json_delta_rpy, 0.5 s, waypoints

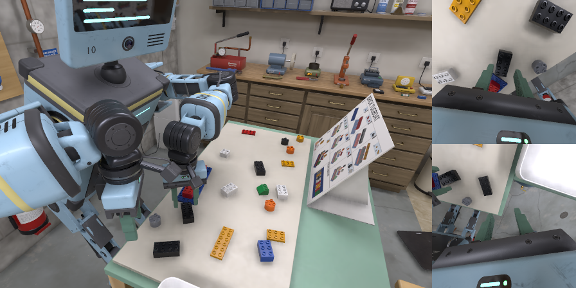R 399 -310 186, 0 0 -100, 49 -87 0, 44. L 404 -112 67, 0 0 -100, -83 -56 0, 44. Base. Camera 661 -563 571, -30 80 -52, 93 37 3

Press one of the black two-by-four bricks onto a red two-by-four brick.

{"right": {"position": {"x": 0.2, "y": 0.2, "z": -0.4}}, "left": {"position": {"x": 1.9, "y": 0.7, "z": -12.0}, "rotation": {"roll": -0.1, "pitch": 0.0, "yaw": 0.0}}, "base": {"forward": 0.0, "left": 0.1, "turn_left": 0.0}}
